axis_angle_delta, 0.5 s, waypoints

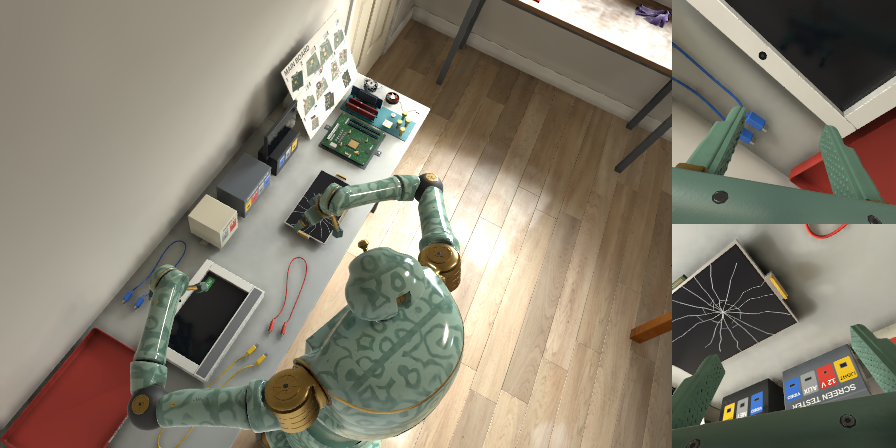R 460 -205 170, 34 0 -94, 0 100 0, 110. L 513 291 135, 21 7 -98, -74 66 -11, 65. Base. Camera -41 432 1525, 28 -43 -86, -67 -73 15

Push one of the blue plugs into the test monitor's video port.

right position: 0.0 0.0 0.0
left position: 6.7 3.9 -2.2; rotation: -0.21 -0.05 0.98 31.9; gripper: 4.7
base: 0.0 0.0 0.0
